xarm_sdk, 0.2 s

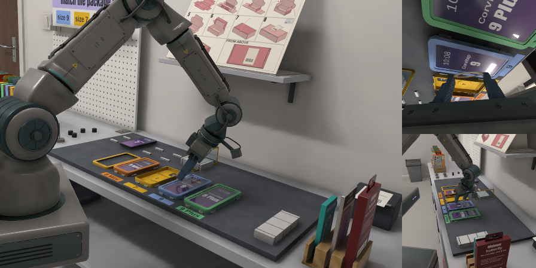R 489 103 828, -34 33 -88, -70 -71 0, 54. Base. Camera 16 -801 1223, 48 84 -26, 88 -47 9
arm.set_servo_cartesian([489.2, 103.3, 827.9, -180.0, 28.3, -44.5])
arm.set_gripper_position(419)
base.move(0.0, 0.0, 0.0)

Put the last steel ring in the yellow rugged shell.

arm.set_servo_cartesian([458.7, 151.5, 822.7, -179.9, 41.7, -57.6])
arm.set_gripper_position(397)
